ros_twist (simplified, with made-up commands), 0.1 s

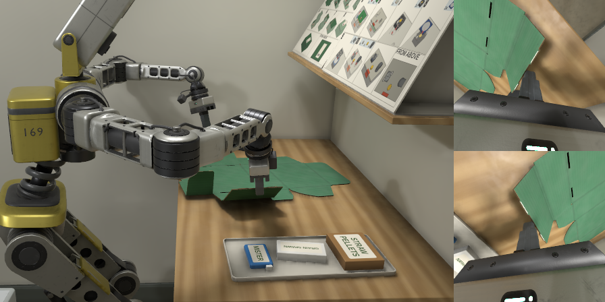R 473 -248 865, 20 27 -94, 29 90 32, 0. L 496 308 865, 18 -29 -94, -21 92 -33, 0. Base. Camera 6 -1334 1356, 31 90 -31, 95 -31 3

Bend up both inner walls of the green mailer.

right_twist: {linear: {x: 0.202, y: 0.129, z: -0.060}, angular: {x: -0.59, y: -0.24, z: 0.00}}
right_gripper: {position: 0.000}
left_twist: {linear: {x: 0.186, y: -0.146, z: -0.056}, angular: {x: 0.57, y: -0.32, z: 0.01}}
left_gripper: {position: 0.000}
cmd_vel: {linear: {x: 0.000, y: 0.000}, angular: {z: 0.00}}
